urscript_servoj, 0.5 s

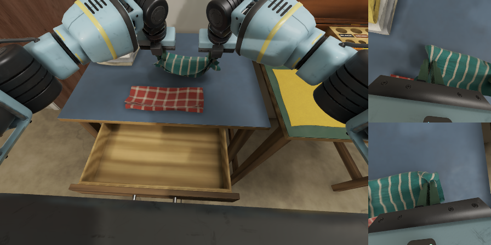R joints 115 10 -78 59 62 -80 48, 714 -73 873, 38 0 -92, 1 -100 0, 4. L joints 113 15 -76 63 60 -82 47, 716 112 874, 39 1 -92, 2 -100 -1, 9. Torso joints 342. Base. Head 3 57. Camera 206 3 1229, 54 3 -84, 5 -100 0
servoj([2.0061, 0.1727, -1.3683, 1.0289, 1.0835, -1.4023, 0.8378]) # right
rq_move(246) # right
servoj([1.9804, 0.2600, -1.3209, 1.0957, 1.0520, -1.4272, 0.8277]) # left
rq_move(235) # left
set_torso([0.342])
set_base([0.000, 0.000, 0.0000])
set_head([0.0514, 0.9990])

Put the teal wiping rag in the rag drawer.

servoj([2.0005, 0.2525, -1.3945, 1.3070, 1.0787, -1.4836, 1.0235]) # right
rq_move(251) # right
servoj([1.9605, 0.4091, -1.3374, 1.4082, 1.0596, -1.4954, 0.9772]) # left
rq_move(244) # left
set_base([0.000, 0.000, -0.0001])
